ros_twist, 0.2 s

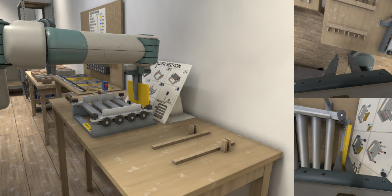R 694 -43 98, 0 -4 -100, 98 -18 1, 8. L 451 434 192, 0 0 -100, 19 -98 0, 38. Base. Camera -27 -907 375, 65 72 -24, 74 -67 1

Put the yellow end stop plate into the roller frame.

right_twist: {linear: {x: -0.001, y: 0.010, z: -0.009}, angular: {x: 0.00, y: 0.00, z: 0.00}}
right_gripper: {position: 0.000}
left_twist: {linear: {x: 0.000, y: 0.000, z: 0.000}, angular: {x: 0.00, y: 0.00, z: 0.00}}
left_gripper: {position: 0.038}
cmd_vel: {linear: {x: 0.000, y: 0.000}, angular: {z: 0.00}}
